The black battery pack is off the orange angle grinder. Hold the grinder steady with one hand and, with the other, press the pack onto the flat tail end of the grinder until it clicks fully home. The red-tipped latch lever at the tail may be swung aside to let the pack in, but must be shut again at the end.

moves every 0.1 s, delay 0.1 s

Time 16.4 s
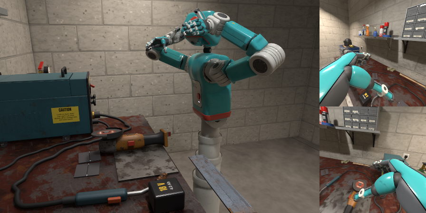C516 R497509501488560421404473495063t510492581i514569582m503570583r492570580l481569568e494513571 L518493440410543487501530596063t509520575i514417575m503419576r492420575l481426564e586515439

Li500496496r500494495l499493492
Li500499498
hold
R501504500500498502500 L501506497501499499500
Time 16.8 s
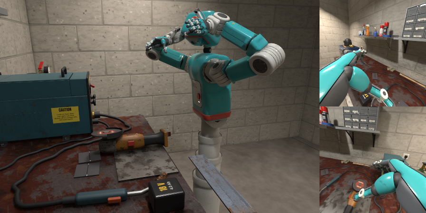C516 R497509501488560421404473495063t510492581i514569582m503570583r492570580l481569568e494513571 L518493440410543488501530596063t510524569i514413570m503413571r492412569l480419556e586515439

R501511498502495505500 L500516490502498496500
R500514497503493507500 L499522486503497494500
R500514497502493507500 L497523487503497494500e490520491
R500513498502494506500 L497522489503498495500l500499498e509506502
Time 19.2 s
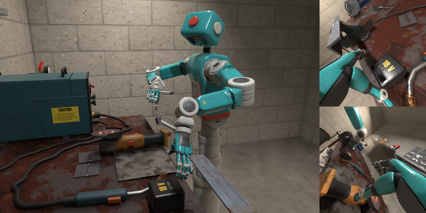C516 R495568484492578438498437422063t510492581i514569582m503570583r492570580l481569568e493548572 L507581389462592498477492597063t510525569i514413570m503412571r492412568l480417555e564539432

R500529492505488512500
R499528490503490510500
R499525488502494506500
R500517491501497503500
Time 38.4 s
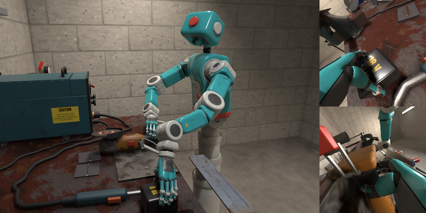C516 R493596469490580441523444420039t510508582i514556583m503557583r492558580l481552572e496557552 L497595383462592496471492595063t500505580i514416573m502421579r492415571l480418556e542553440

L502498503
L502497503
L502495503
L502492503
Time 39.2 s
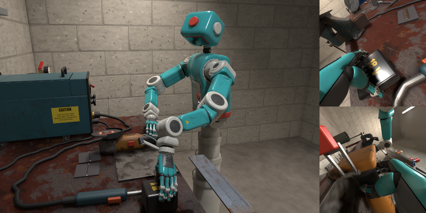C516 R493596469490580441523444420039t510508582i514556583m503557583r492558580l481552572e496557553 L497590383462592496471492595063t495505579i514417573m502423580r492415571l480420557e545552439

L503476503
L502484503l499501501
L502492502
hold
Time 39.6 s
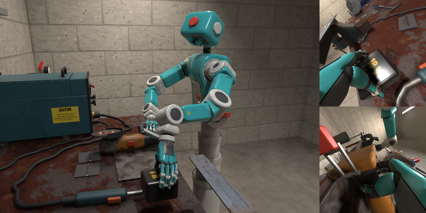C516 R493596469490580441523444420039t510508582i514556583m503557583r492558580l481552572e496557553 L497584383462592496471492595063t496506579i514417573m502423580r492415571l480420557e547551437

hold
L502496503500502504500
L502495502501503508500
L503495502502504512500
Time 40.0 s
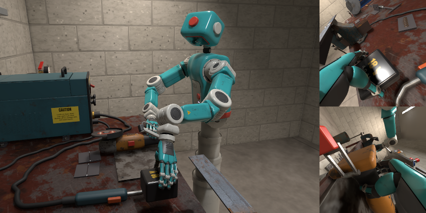C516 R493596469490580441523444420039t510508582i514556583m503557583r492558580l481552572e496557553 L496583383458591497473491596063t496506579i514417573m502423580r492415571l480420557e549551437

L503495502502506514500
L504494503501507515500
L503497503501507516500e517500497
L503498504502508516500t500498500
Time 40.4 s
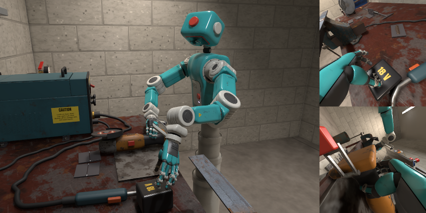C516 R493596469490580441523444420039t510508582i514556583m503557583r492558580l481552572e496557552 L497581383440580503484484597048t498488583i514417573m503444581r492415571l480421558e557552435

L504496505501508516500
L506495507500508516500
L507495510500508516500
L508495513499508516500
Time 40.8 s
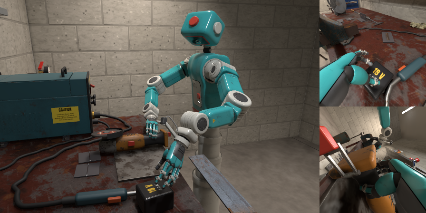C516 R493596469490580441523444420039t510508582i514556583m503557583r492558580l481552572e496557552 L497579385424564512500481598046t498487583i514417573m503445581r492415571l480421558e566552435

L510495515498507516500
L512496519498507516500
L513497522498506515500
L509498516498503509500
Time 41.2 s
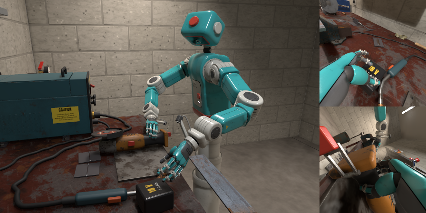C516 R493596469490580441523444420039t510508582i514556583m503557583r492558580l481552572e496557552 L501577391413544520515485598046t498487583i514417573m503445581r492415571l480421558e577553437

hold
hold
L502499502
hold
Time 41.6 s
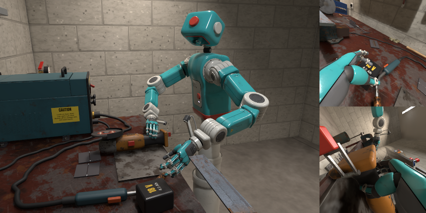C516 R493596469490580441523444420039t510508582i514556583m503557583r492558580l481552572e496557552 L502577394411540521517488598046t498487583i514417573m503445581r492415571l480421558e578553438

hold
L500499501500498497500t505512500i500508505m500484500r500509506l501505505
L498500500500496493500t511529494i500500499m499473494r500500501l501500500
L497500499501493489500t511533490
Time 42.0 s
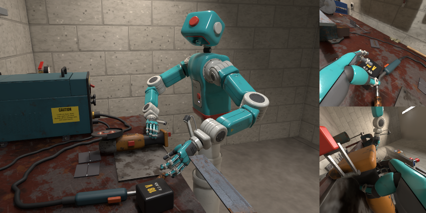C516 R493596469490580441523444420039t510508582i514556583m503557583r492558580l481552572e496557552 L502577394412543519515487598055t500493583i514420576m503436582r492419574l480423560e578553437

L497500498501492486500i500496497m500487494r500496497
L497500497500491486500t504511493i500498499m500494496
L497500497500491486500t502504497m500497498l500499500
L497500497501491486500
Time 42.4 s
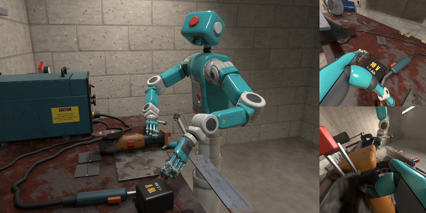C516 R493596469490580441523444420039t510508582i514556583m503557583r492558580l481552572e496557552 L500578392420559509500484599063t510522574i514416573m503417574r492416571l480421558e573553436

L497500497501491485500t498500499
Rt506538483m499486497r499493500l501499500 L497500497500491485500t499500500l500499499
L497500497500492486500
L497501497501492486500
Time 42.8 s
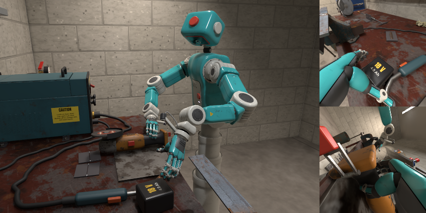C516 R493596469490580441523444420039t511508582i514556583m502557583r491558580l482552572e496557552 L499579389434575500483485597063t509522573i514416573m503416574r492416571l480419557e564553435

L496501497501491486500
L496500497500491486500
L496500497500492486500
L496500498500493488500
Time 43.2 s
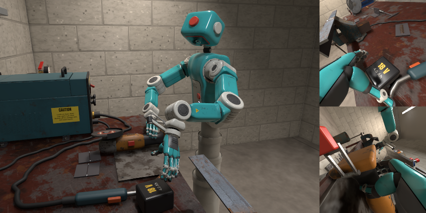C516 R493596469490580441523444420039t511508582i514556583m502557583r491558580l482552572e496557552 L497580387452587494468489594063t510522573i514416573m503416574r492415571l480419557e552553437

L497500499500495491500
L500499500500497495500
hold
L501499502
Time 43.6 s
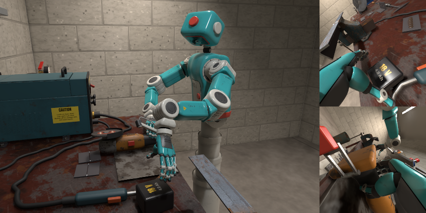C516 R493596469490580441523444420039t511508582i514556583m502557583r491558581l482552572e496557552 L496581386463592491461493592063t510522573i514416573m503416574r492415571l480419557e546551438

hold
hold
R501499501
Re498501499 L502502502e496506502
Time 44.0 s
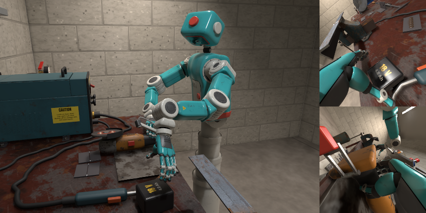C516 R493596469490580441523444420039t511508582i514556583m502557583r491558581l482552572e496557552 L496581386463592491461493592063t510522573i514416573m503416574r492415571l480419557e546551438

Rt504538483r501493500l499499500e496503500 L502507502e493514505
Re495505501 L502511502e491520506
Re495506501 L502512502e491521506
Re495506501 L501511502500500500500e491519506
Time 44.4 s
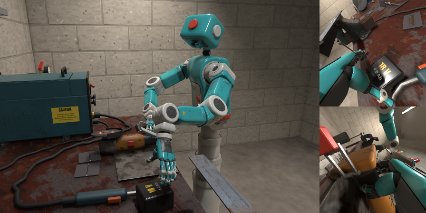C516 R493596469490580441523444420038t510508582i514556583m502557583r492558581l481552572e494559553 L496585386463592492461493592063t510522573i514416573m503416574r492415571l480419557e544559440

R501500502 L501507503e491514506
Le492508506
hold
L502499502
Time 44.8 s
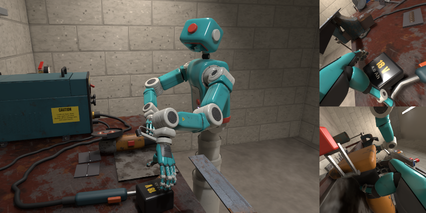C516 R493596469490580441523444420038t510508582i514556583m502557583r492558581l481552572e493560554 L496587386463592492461493592063t510522573i514416573m503416574r492415571l480419557e542564442

hold
hold
L500504498
L499509495500499500500
L497513496
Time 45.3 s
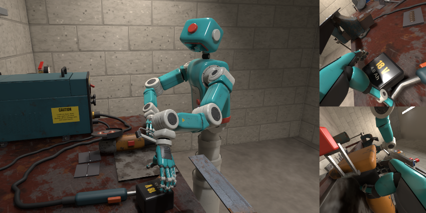C516 R493596469490580441523444420038t510508582i514556583m502557583r492558581l481552572e493560554 L496590384463592492461493592063t510522573i514416573m503416574r492415571l480419557e540562442

L496514499
L496512501
L497509502
L499505503
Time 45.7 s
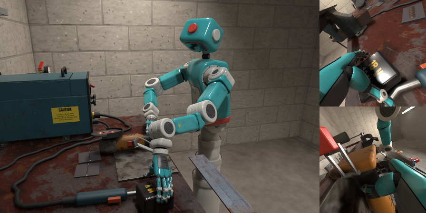C516 R493596469490580441523444420038t510509582i514556583m502557583r492558581l481552572e493560554 L493595383463592492461493592063t510522573i514416573m503416574r492415571l480419557e536560443

L501501503
hold
Ll500501502
Lt495499501m500505506
Lt488490505m500509506
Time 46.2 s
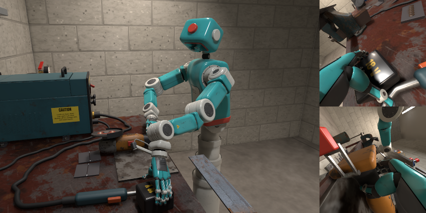C516 R493596469490580441523444420038t510508582i514556583m502557583r492558581l481552572e493560554 L493596383463593491460493592063t509522573i514416573m503416574r492415571l480418556e535559443

Lt490484507m500512505
Rm501486498r500494499l501498500 Lt495480506m500515504
Lt502476504m500514503
Lt503467504m500516502
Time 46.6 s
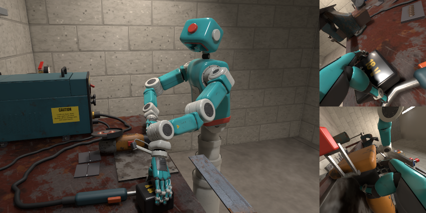C516 R493596469490580441523444420038t510509582i514556583m502558583r491558580l481552572e493560554 L493596383463593491460493592063t501510579i514416573m502424580r492415571l480418556e535559443

Lt502465502
Lt500469501m500519501l500502503
Lt500473501m501522502l500503504
Lt499477501m501525502
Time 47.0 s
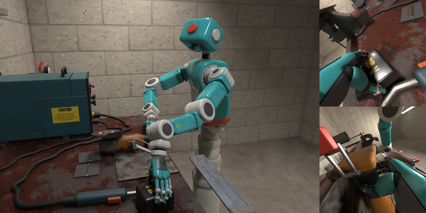C516 R493596469490580441523444420038t510509582i514556583m502557583r491558580l481552572e493560554 L493595383463592491461493592063t502501581i514416573m502421579r492415571l480417555e535559443

Lt498477500
Lm501524502
hold
R501499501
Rm501486497r501493500 L502499503
L502498503
L502497503
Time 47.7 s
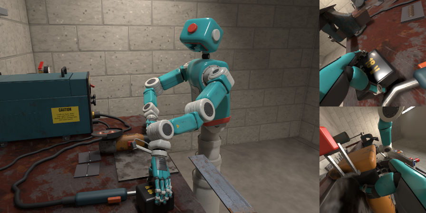C516 R493596469490580441523444420039t510508582i514556583m503557583r492558580l481552572e493560554 L493595383463593492461492592063t502501581i514416573m503421579r492415571l480418555e535559443

L502495503
L503493503
L503492503
L502493503
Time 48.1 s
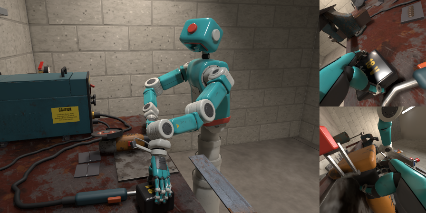C516 R493596469490580441523445420039t510508582i514556583m503557583r492558580l481552572e493560554 L493594383463592492460492592063t500501581i514416573m502421579r492415571l480419556e536560443

L502495503t502477501
Ll500501501
Lt503478501
L503496503
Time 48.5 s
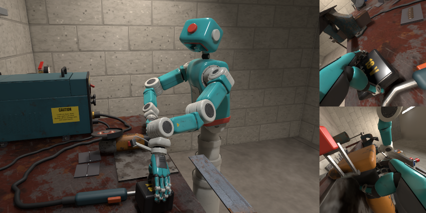C516 R493596469490580441523444420039t510508582i514556583m503557583r492558580l481552572e493560554 L493594383463592492461492592063t499501581i514416573m503421579r492415571l480419557e536560443

L505493503498501503500t503477501m500524502
L509489504496503507500
L511488505495505512500
L512489505494507514500
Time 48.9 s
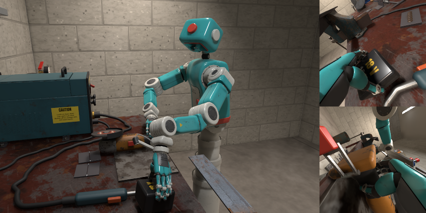C516 R493596469490580441523444420039t510508582i514556583m503557583r492558580l482552572e493560554 L494591383456589490464493593063t500500581i514416573m502421579r492415571l480420558e544566442

L513490505494508515500
L513491506494508515500
L513492506493508515500
L512493506493509514500
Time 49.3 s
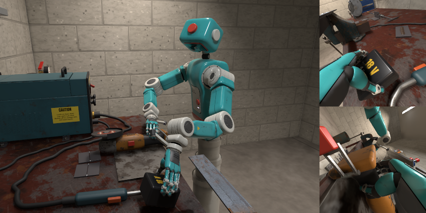C516 R493596469490580441523444420039t510508582i514556583m503557583r492558580l482552572e493560554 L498588385436576489476494597063t499500581i514416573m501421579r492415571l480419557e557573443

L512493507493509514500
R501500501 L512493508494509514500
L512493508494510514500
L511493508493510514500
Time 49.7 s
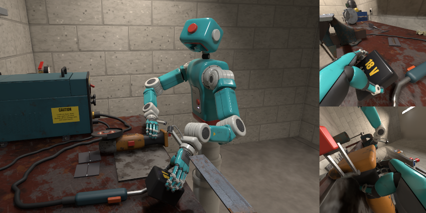C516 R493596469490580441523444420039t510508582i514556583m503557583r492558580l482552572e493560554 L503586387420560492490500600063t498501580i514416573m501421579r492415571l480419557e568577446

L511493508493508515500e520500504
L510493508493508515500
L509494508493508515500
L508495507493506515500
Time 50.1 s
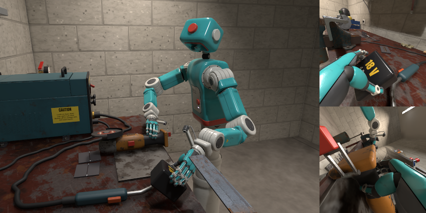C516 R493596469490580441523444420039t510508582i514556583m503557583r492558580l482552572e493560554 L506583390409541498502509600063t498501580i514416573m500422579r492415571l480419557e577576448

L506496505496503510500
hold
hold
hold
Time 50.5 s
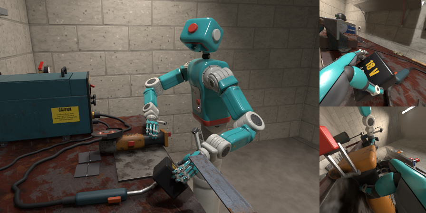C516 R493596469490580441523444420039t510508582i514556583m503557583r492558580l482552572e493560554 L508582392405530500505514599063t497501580i514416573m500422579r492415571l480419557e580574447

hold
hold
L500497502
hold
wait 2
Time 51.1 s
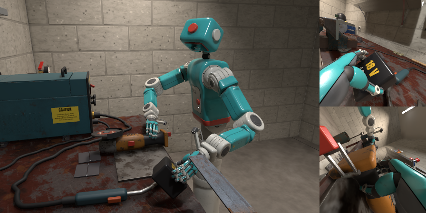C516 R493596469490580441523444420039t510508582i514556583m503557583r492558580l482552572e493560554 L508582392405530500505514599063t497501580i514416573m500422579r492415571l480419557e580574447

L503489505500503500500
L506481511500506500500
L509480521499508503500
L510483530499509506500
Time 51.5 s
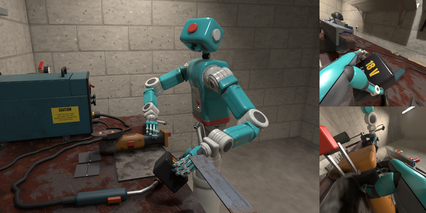C516 R493596469490580441523444420039t510508582i514556583m503557583r492558580l482552572e493560554 L510577396405529507512514598063t497501580i514416573m500422579r491415571l480419557e586570447

L511489535499508509500
Rm499487497l500499500 L512495537498506511500
L512502537498503512500
L512506538498501513500
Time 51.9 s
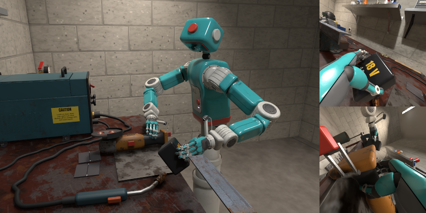C516 R493596469490580441523444420039t510508582i514556583m502557583r492558580l481552572e493560554 L514575411402515515518519597063t497501580i514416573m500422579r491415571l480419557e596565451

L511508538498500513500
L511509538498499513500
L512510537498497513500
L512510537498497513500
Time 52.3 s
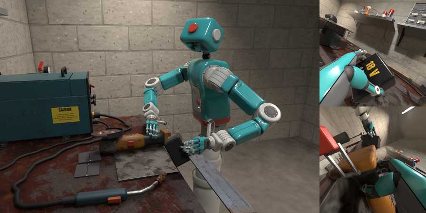C516 R493596469490580441523444420039t510508582i514556583m502557583r492558580l481552572e493560554 L519579426401497512511524596063t497501580i514416573m500422579r491415571l480419557e601570461

L511509538499496513500
L510508538499496513500
L510507538499495513500
L509507538500494513500
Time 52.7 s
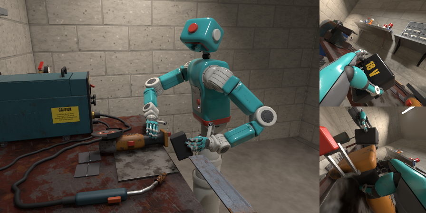C516 R493596469490580441523444420039t510508582i514556583m502557583r492558580l481552572e493560553 L524583442402479506500526597063t497502580i514416573m500422579r491415571l480419557e602575472

L508506539500494512500
L506505539500494511500
L502504539501493510500
L497504539502493510500e487513518
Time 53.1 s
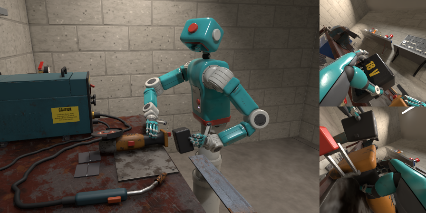C516 R493596469490580441523444420039t510508582i514556583m502557583r492558580l481552572e493560553 L526585458407463496486523596063t497501580i514416573m500422579r491415571l480419556e600580484

L493504537501494508500t505476502e484514508
L490505532501496505500e482514504
L489504525501498503500e483512502
L490503519500499502500e485509500
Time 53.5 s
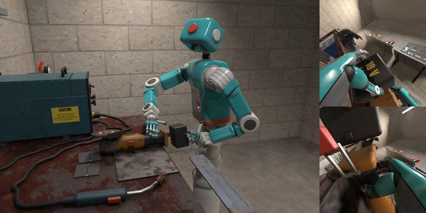C516 R493596469490580441523444420039t510508582i514556583m502557583r492558580l481552572e493560553 L522587472411456488478519596063t497501580i514416573m500422579r491415571l480419556e593585487

L492502514e487507499
L493501511e490505500
L496500507e494504500
hold
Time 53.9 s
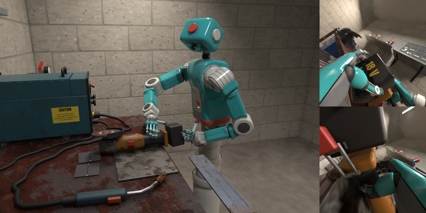C516 R493596469490580441523444420039t510508582i514556583m502557583r492558580l481552572e493560553 L519588476411455488477519595063t496501580i514416573m500422579r491415571l480419556e589587487

hold
hold
hold
hold
L501500499
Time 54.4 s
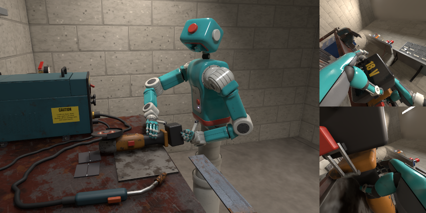C516 R493596469490580441523444420039t510508582i514556583m502557583r492558580l481552572e493560553 L519589476411455488477520595063t496501580i514416573m500422579r491415571l480419556e590587487

hold
hold
hold
L499500503499498503500
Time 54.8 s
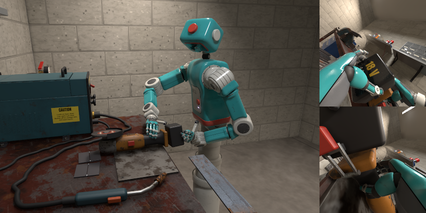C516 R493596469490580441523444420039t510508582i514556583m502557583r492558580l481552572e493560553 L519589476411455488477520595063t496501580i514416573m500422579r491415571l480419556e590587487

L498501505498496506500e487506502
L498501506498495507500e484507501
L498500506498495506500e484506502
L498500505499497504500e488505501
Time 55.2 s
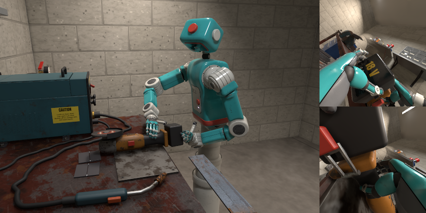C516 R493596469490580441523444420039t510508582i514556583m502557583r492558580l481552572e493560553 L519590478416448483469520593063t497501580i514416573m500422579r491415571l480419556e584589488

L498500505e491504498
L499502503e493503496
L500503501e494502496
L500504500e495502498
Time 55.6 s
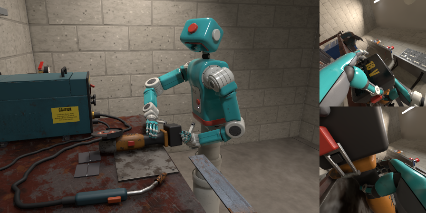C516 R493596469490580441523444420038t510508582i514556583m502557583r492558580l481552572e493560553 L518591479417447483468519593063t497501580i514416573m500422579r491415571l480419557e582590487

L500503500e496502499
L500500501
L500496501499501500500
L499495501499502500500
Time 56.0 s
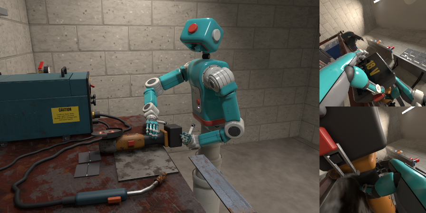C516 R493596469490580441523444420038t510508582i514556583m502557583r492558580l481552572e493560553 L518592479417447483469519593063t499501580i514416573m500422579r491415571l480419557e582591487

L499495500500503500500e500500491
L497496499500504500500e498500489
L496497498500503500500e496501490
L494497498
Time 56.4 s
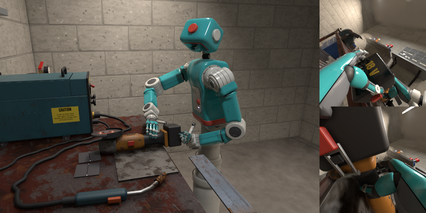C516 R493596469490580441523444420038t510508582i514556583m502557583r492558580l481552572e493560553 L517591478416448487473519594063t498501580i514416573m500422579r491415571l480418556e582590483

L492498498
hold
L494498499
L497498500
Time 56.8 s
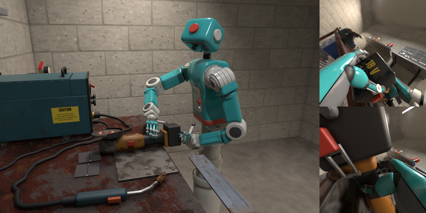C516 R493596469490580441523445420039t509508582i513556583m502557583r492558580l481552572e493560553 L517591478415449487474519595063t501501581i514416573m501421579r492415571l481418556e581591482

L501498500
L503497501
L505498501
L505498501t503477501l499501501
